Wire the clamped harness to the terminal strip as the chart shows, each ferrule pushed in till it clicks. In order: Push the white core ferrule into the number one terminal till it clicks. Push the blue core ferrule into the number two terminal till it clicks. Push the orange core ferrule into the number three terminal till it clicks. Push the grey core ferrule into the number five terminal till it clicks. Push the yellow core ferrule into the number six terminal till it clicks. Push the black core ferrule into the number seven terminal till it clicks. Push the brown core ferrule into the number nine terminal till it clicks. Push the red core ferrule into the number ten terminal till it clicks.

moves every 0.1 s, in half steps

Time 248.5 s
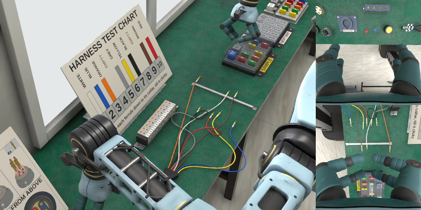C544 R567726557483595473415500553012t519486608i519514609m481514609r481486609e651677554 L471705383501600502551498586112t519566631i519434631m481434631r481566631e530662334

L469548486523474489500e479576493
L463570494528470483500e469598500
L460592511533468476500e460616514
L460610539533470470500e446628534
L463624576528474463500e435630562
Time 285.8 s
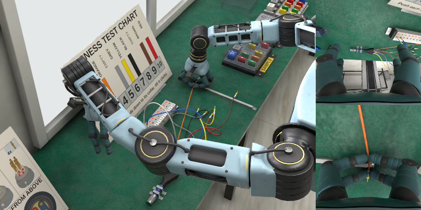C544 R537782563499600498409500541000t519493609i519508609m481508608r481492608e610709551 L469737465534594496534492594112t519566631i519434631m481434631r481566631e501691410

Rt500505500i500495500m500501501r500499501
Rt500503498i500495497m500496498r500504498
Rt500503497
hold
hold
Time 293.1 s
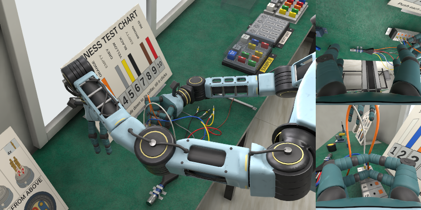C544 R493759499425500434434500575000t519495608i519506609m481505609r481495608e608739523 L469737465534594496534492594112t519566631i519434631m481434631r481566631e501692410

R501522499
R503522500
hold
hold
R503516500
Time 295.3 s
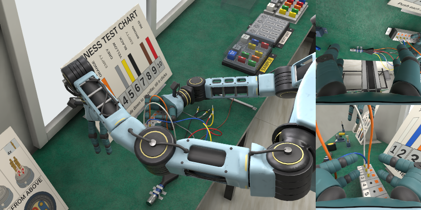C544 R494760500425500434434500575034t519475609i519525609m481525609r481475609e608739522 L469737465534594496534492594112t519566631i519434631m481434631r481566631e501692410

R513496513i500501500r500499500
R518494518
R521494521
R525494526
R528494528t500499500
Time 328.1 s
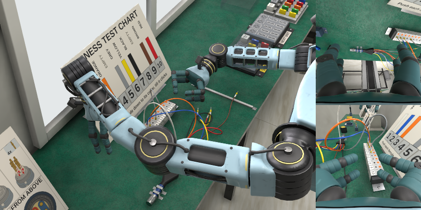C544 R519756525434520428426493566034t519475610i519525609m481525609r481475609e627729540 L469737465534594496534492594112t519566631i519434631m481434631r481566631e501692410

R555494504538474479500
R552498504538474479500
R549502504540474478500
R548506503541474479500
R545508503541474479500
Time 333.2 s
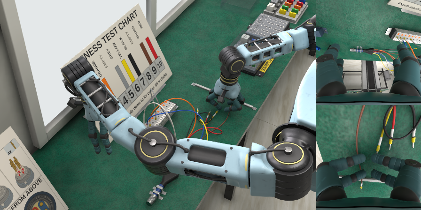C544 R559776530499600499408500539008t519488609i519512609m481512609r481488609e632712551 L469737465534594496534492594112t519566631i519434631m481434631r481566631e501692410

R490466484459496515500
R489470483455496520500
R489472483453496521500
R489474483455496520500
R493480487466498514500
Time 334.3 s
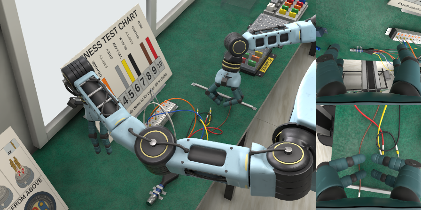C544 R557769525486592464407500537008t519488609i519512609m481512609r481488609e640708553 L469737465534594496534492594112t519566631i519434631m481434631r481566631e501692410

R479504499476484507500
R472504500465478510500
R469504500460476511500
R467504501459476513500
R469508500460478511500
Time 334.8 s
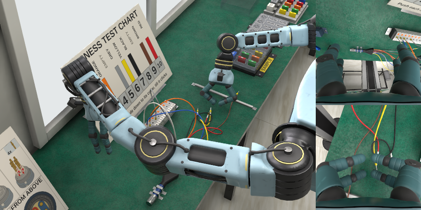C544 R551770525488581442403502523008t519488609i519512609m481512609r481488609e634713551 L469737465534594496534492594112t519566631i519434631m481434631r481566631e501692410

R473516496467482510500
R480526491477488508500
R489532491487492504500
R499530493496498501500
R507524493503506500500
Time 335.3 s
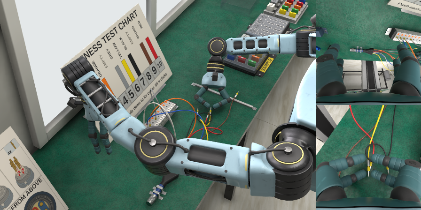C544 R547775524490569429401500514008t519488609i519512609m481512609r481488609e626719548 L469737465534594496534492594112t519566631i519434631m481434631r481566631e501692410

R517516492507512499500
R524508487511518497500
R527504485516522496500r500499500
R528504480523524494500
R526506477528524492500
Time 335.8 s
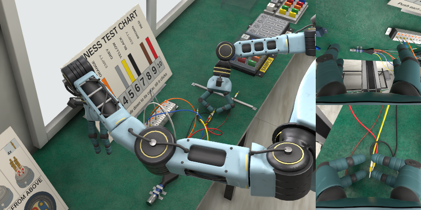C544 R551777522483576437403500526008t519488609i519512609m481512609r481488609e634717549 L469737465534594496534492594112t519566631i519434631m481434631r481566631e501692410

R524506473534524489500
R521506473534522489500m500500501r500499501
R516504479524516493500
R510502487513510496500m500501501
hold
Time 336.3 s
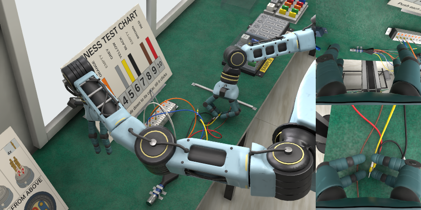C544 R555778519481588455408500538008t519488609i519512609m481513609r481488609e639713550 L469737465534594496534492594112t519566631i519434631m481434631r481566631e501692410

hold
Rm500500501r500499501
hold
R504502499501502499500
R504502501506508497500m500499501e499492504
R507502504507514496500r500499501
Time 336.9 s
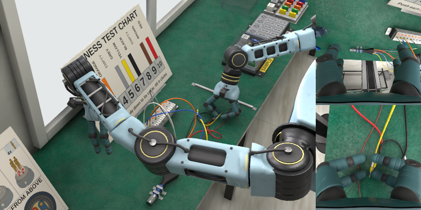C544 R555779519481589458409500541008t519488609i519512609m481513609r481487609e640713550 L469737465534594496534492594112t519566631i519434631m481434631r481566631e501692410

R507502507511516494500
R507502507510514496500
hold
R503502503
hold
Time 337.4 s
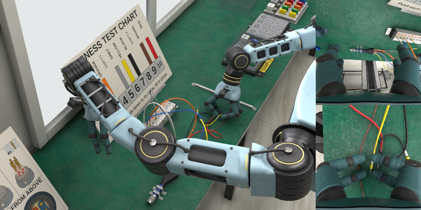C544 R556779520480591464412499547008t519488609i519512609m481512609r481487609e640711551 L469737465534594496534492594112t519566631i519434631m481434631r481566631e501692410

R501500501500502500500
hold
hold
hold
Rm500501500
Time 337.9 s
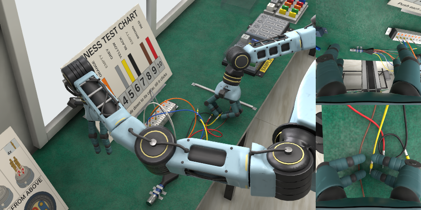C544 R556779520480591464412500548008t519488609i519512609m481512609r481487609e640711551 L469737465534594496534492594112t519566631i519434631m481434631r481566631e501692410

hold
hold
R501500499
R500500497496502501500
R496498493489510506500
R493496487483516511500
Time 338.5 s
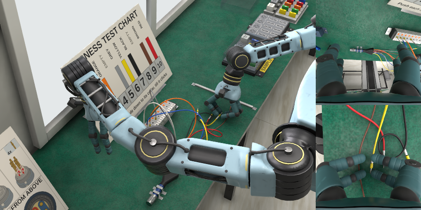C544 R555779520479590463413500549008t519488609i519512609m481513609r481487609e641711551 L469737465534594496534492594112t519566631i519434631m481434631r481566631e501691410

R490496484483520511500
R490496482486518508500
R490498482491516506500
R490498482494514503500
R490500482497514503500
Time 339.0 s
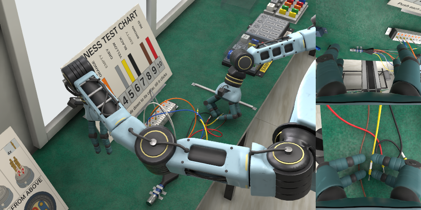C544 R553778517469586458420500560008t519488609i519512609m481513609r481487609e643711550 L469737465534594496534492594112t519566631i519434631m481434631r481566631e501692410

R492500483499512501500
hold
Rr500499500
hold
hold
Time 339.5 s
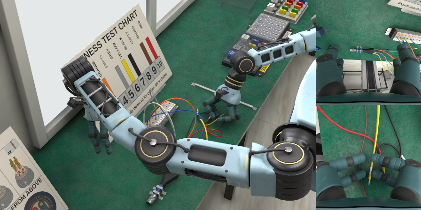C544 R552778515467585459423500564008t519488609i519512609m481513609r481487609e643712550 L469737465534594496534492594112t519566631i519434631m481434631r481566631e501691410

R501502496511494492500
R500506494523488483500
R500508494533486476500
R500510494538486473500r500500501
R499510496540490472500
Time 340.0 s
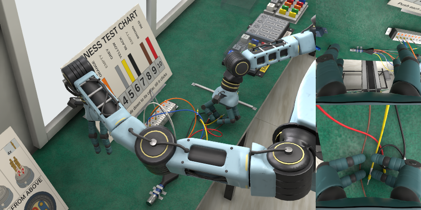C544 R552779515479593471419500558008t519488609i519512609m481513609r481487609e637715550 L469737465534594496534492594112t519566631i519434631m481434631r481566631e501691410

R500510497540494472500r500500501
R499512499534498478500
R500512500526500483500
R500510500516500490500
Rm500501502
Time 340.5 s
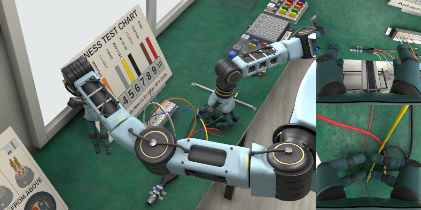C544 R552781515494599491417500556008t519488609i519512609m481512608r481487608e626719548 L469737465534594496534492594112t519566631i519434631m481434631r481566631e501691410

Rr500500502
hold
hold
hold
Rt500505500i500495500m500501501r500504501
hold
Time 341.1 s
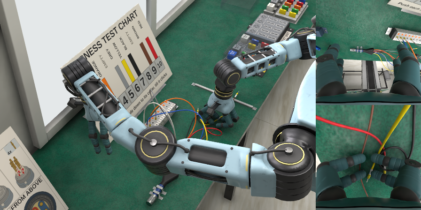C544 R553781515495600493417500556006t519489609i519511609m481512608r481488608e626719548 L469737465534594496534492594112t519566631i519434631m481434631r481566631e501691410

Rt500505500i500495500r500504501
Rt500505500i500495500r500504501
Rt500505500i500495500r500504501
Rt500505500i500495500r500504501
Rt500506499i500494499r500504501
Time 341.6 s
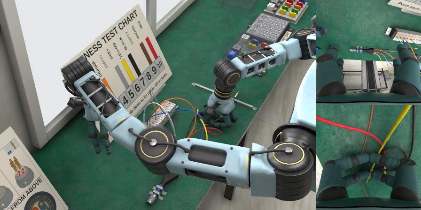C544 R552781515495600493417500556000t519495610i519507611m481512608r481494608e626719548 L469737465534594496534492594112t519566631i519434631m481434631r481566631e501691410

Ri500493498r500504501
R500504500r500504501
R500500500t500505496i500493495m500497499r500503498
R504492499i500493494m500496498
R509476494
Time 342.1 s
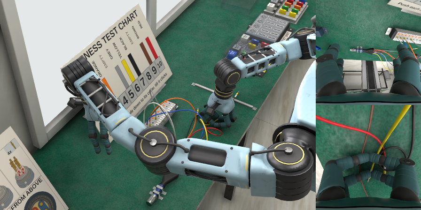C544 R552781515495600492417500556000t519496611i519507611m481511608r481498608e626719548 L469737465534594496534492594112t519566631i519434631m481434631r481566631e501692410

R510456490496502504500t500506495i500492494
R507440487490502510500m500497498r500502498
R503432486482504515500i500491493m500497498r500503498
R496430487477504520500t500506495i500490493m500496498r500504497
R494440489479504518500t500507495i500490492m500495497
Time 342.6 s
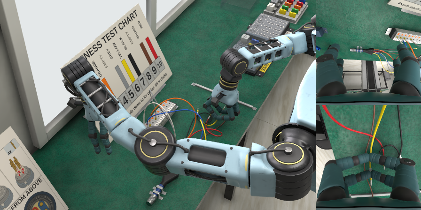C544 R553770512487598485418498558000t519496611i519507611m481510607r481498607e631715550 L469737465534594496534492594112t519566631i519434631m481434631r481566631e501692410

Rt500505495i500492493m500497498r500502498
R499480493t500503497i500495496m500501500r500499500
R500492497497500503500t500499498i500497497
Rt500500498i500497497
R501500499t500500498m500499500
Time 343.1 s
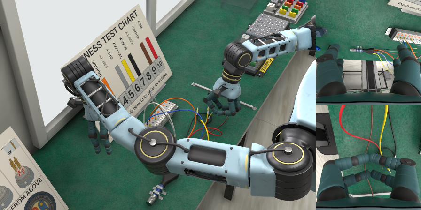C544 R552765511482596479419498559000t519494610i519507610m481511608r481497608e633713551 L469737465534594496534492594112t519566631i519434631m481434631r481566631e501691410

Rr500501500
hold
hold
Ri500498498
Rt500501499
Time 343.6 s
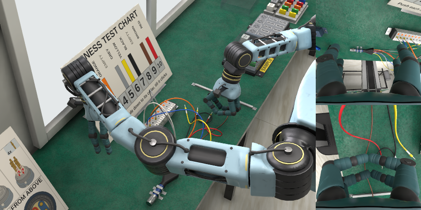C544 R552765511482596479419498559000t519494609i519506609m481511608r481497608e633713551 L469737465534594496534492594112t519566631i519434631m481434631r481566631e501692410

hold
R497498500496498501500
R487498507486492506500t500499500i500501499r500499500
R479498515476484510500t500495500i500504500m500499501r500495501
R470496521469478514500t500494500i500506500r500493501
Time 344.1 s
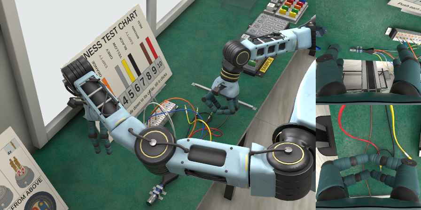C544 R551765512481594472417500555000t519492609i519508609m481511608r481496609e634713551 L469737465534594496534492594112t519566631i519434631m481434631r481566631e501692410

R467496524465476515500
R465496527463476517500t500499500i500502500
R465498527462476518500
R462498527462476518500i500499500
R460502525462476518500t500501500
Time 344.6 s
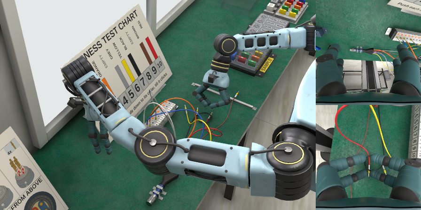C544 R544765517479583448409503541008t519488609i519512609m481510609r481490609e632715550 L469737465534594496534492594112t519566631i519434631m481434631r481566631e501692410

R457504522463476517500
R453508521463476517500i500499500
R449512520463476517500
R448516518463476517500t500501500i500499500
R443520517465476518500
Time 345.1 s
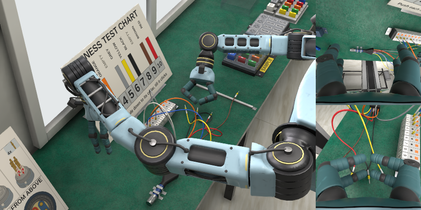C544 R534766522482561423403501523005t519489609i519511609m481510609r481490609e617721545 L469737465534594496534492594112t519566631i519434631m481434631r481566631e501692410

R446520514466478517500
R463514506477484511500
R482506499489492506500
hold
hold
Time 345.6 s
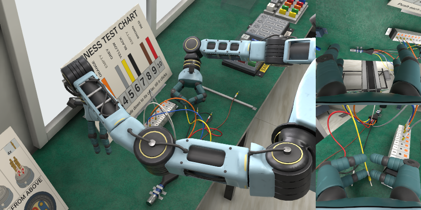C544 R526768523487546412401496513004t519490609i519510609m481510609r481490609e600722539 L469737465534594496534492594112t519566631i519434631m481434631r481566631e501692410

hold
R501502499
R500512497
R499524496
R499530496
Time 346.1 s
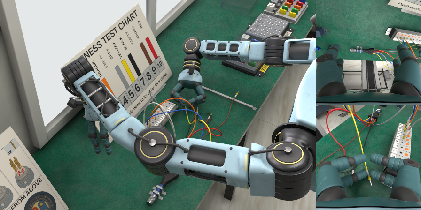C544 R526770523487547413401496513004t519490609i519510609m481510609r481490609e599722538 L469737465534594496534492594112t519566631i519434631m481434631r481566631e501692410

R500530497503500500500
R506524500504500499500
R511518503507498496500
R516512510514498494500
R517508514524496493500
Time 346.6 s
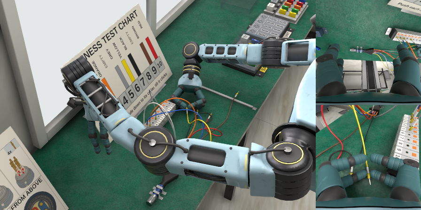C544 R527775524488549414401497512004t519490609i519510609m481510609r481490609e597722537 L469737465534594496534492594112t519566631i519434631m481434631r481566631e501692410

R517506517535494493500
R515508521541494493500e528484528
R515508524544494493500
R515508527544494493500
R514510528544494496500
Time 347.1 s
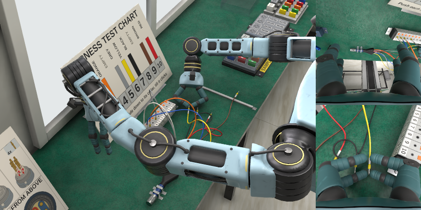C544 R530777528494572431400499508004t519490609i519510609m481510609r481491609e603719542 L469737465534594496534492594112t519566631i519434631m481434631r481566631e501692410

R513510530544494496500
R513510530545494497500
R511510528542496497500m500500501
R508508520531496497500r500498502
hold
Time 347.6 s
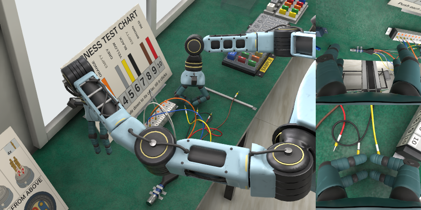C544 R531779534498589454400500504004t519490609i519510609m481509608r481491608e607716546 L469737465534594496534492594112t519566631i519434631m481434631r481566631e501692410

Rm500501502
R503502503
hold
Rr500497502
R504494493506506500500t500496500i500504500m500507502r500492502
R506480480516514499500
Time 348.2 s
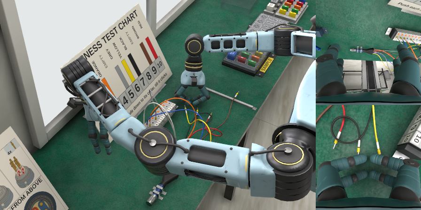C544 R532779535498591458400500504006t519489609i519511609m481510609r481489609e607716546 L469737465534594496534492594112t519566631i519434631m481434631r481566631e501692410

R509472466525522497500m500507502r500492502
R511476458534528494500m500502500r500499500
R513486456535530493500m500499499r500502499
R513494456537530492500
R511504460537528492500r500502499
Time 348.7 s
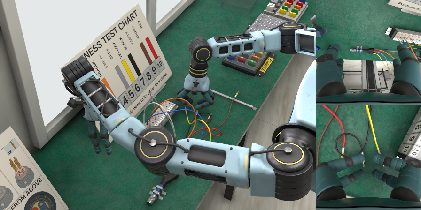C544 R534776528496598479402501522012t519486609i519514609m481515610r481485610e611715548 L469737465534594496534492594112t519566631i519434631m481434631r481566631e501692410

R510512465535526493500
R509520472528522494500
R506528480518514496500e480506489
R507528487511508497500
R513520490
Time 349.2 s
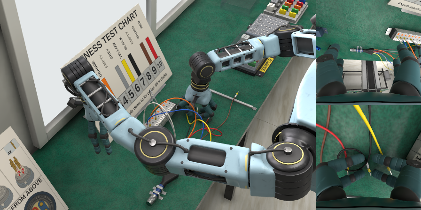C544 R535780523499600498406500535012t519486609i519514609m481514609r481486609e609716546 L469737465534594496534492594112t519566631i519434631m481434631r481566631e501691410

R521510490
R526504489
R526496489497500500500
R521484490493498501500
R513472496484498504500
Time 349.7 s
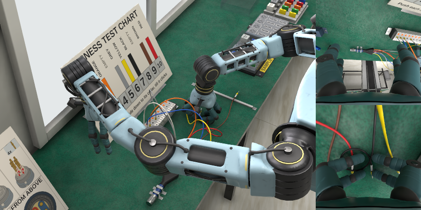C544 R539780521499600498406500535012t519486609i519514609m481514609r481486609e612716547 L469737465534594496534492594112t519566631i519434631m481434631r481566631e501691410

R500460500475496508500
R491458506465494513500
R484464510459492515500
R480472511455490517500
R480476511453490518500
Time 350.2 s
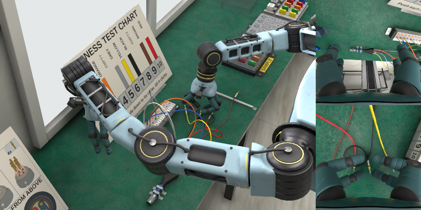C544 R537773522492596474405500531012t519486609i519514609m481514609r481486609e617714550 L469737465534594496534492594112t519566631i519434631m481434631r481566631e501691410

R479480513453490518500
R479482513452490517500
R477486511453490515500
R476490510453490515500
R475494508453490515500
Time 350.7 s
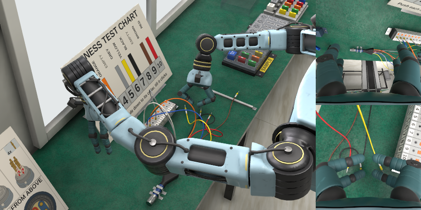C544 R533770524485581444403499524012t519486609i519514609m481514609r481486609e617716548 L469737465534594496534492594112t519566631i519434631m481434631r481566631e501691410

R475496508452490514500
R472498508453490513500
R470502510453490513500
R475502506460492511500
hold
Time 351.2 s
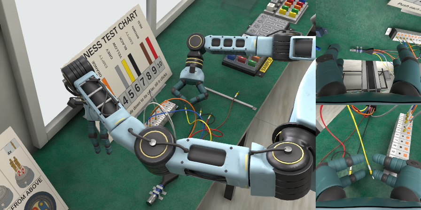C544 R527769526484557419402497517012t519486609i519514609m481514609r481486609e605720542 L469737465534594496534492594112t519566631i519434631m481434631r481566631e501691410

hold
hold
hold
hold
R501512496m500499499
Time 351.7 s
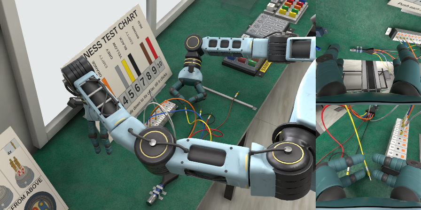C544 R526769525484553417401497517012t519486609i519514609m481514609r481486609e602720541 L469737465534594496534492594112t519566631i519434631m481434631r481566631e501691410

R500524494t500503498i500496497m500495497r500504497
R504530493501500499500t500501500i500499500m500499500r500501500
R510528493506502497500t500503498i500494497m500494497r500506497
R517522492514502494500t500499501i500501501m500501501r500499501
R523516492524502493500t500503499i500496498m500496498r500504498
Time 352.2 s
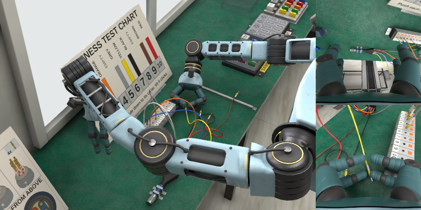C544 R527775524484555418402498517006t519488607i519510607m481510607r481490607e603722540 L469737465534594496534492594112t519566631i519434631m481434631r481566631e501691410

R523510492534500492500t500500502i500502502m500502502r500498502
R523508489541502490500e542486528
R520506489545502489500i500502502r500498502
R518508487547502487500
R516508487548502489500
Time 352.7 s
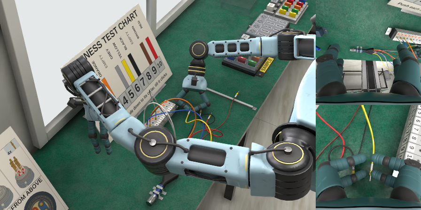C544 R531777523488577437402500518007t519489609i519512609m481512609r481488609e611719545 L469737465534594496534492594112t519566631i519434631m481434631r481566631e501692410

R513508484547502490500
R511508483547502490500
R510508484545502492500
R507506487533500493500
hold
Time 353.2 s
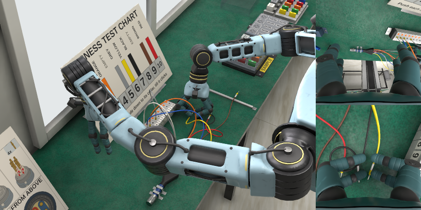C544 R533779521493593465402500519007t519489609i519512609m481512609r481489609e612717547 L469737465534594496534492594112t519566631i519434631m481434631r481566631e501692410

R501500496507500499500m500500501r500499501
hold
R501500499
Rr500499501
R500500497504504501500r500498501
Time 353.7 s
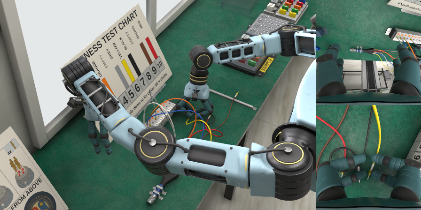C544 R533779521494594468402500519007t519489609i519512609m481512609r481489609e612716547 L469737465534594496534492594112t519566631i519434631m481434631r481566631e501692410

R497502494513512499500m500501501
R494504491520520497500
R492504491527524496500
R492504491528524494500
R492506491530522493500
